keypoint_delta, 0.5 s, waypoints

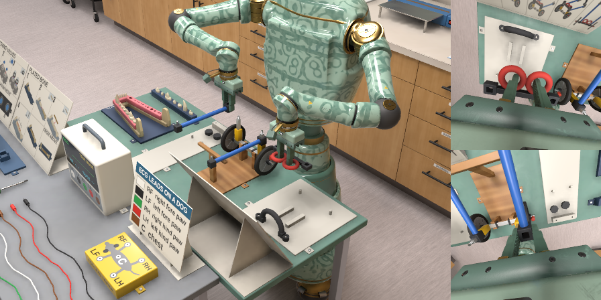R -6 981 1736, 0 100 0, -61 0 79, 25. L 173 986 1397, 0 100 0, -62 0 78, 30. Base. Camera 1202, -1 56 83, 100 2 0

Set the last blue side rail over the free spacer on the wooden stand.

R537512492485500519515500479 L500500501517500476482500520 B500500500
